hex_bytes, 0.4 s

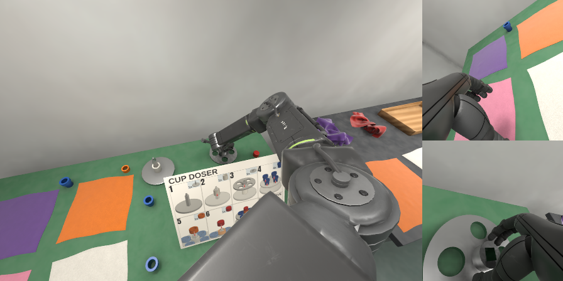R 69 695 548, 0 100 0, 53 0 85, 50, tips 13 8 105, 20 71 105, 5 71 105, -8 34 56, -17 33 50. L -534 569 -114, 0 100 0, 64 0 -77, 81, tips 13 10 103, 18 -89 104, 3 -90 105, -11 -90 102, -24 -88 86. Base. Head -40 48. Camera 1569, 0 74 67, 100 0 0

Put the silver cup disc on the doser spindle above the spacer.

8008008008008008008337FE83C8018007AF8017FA7B380A800800800800800800800800800800800800000800800800800800800800800800800800800800800800800800800800800
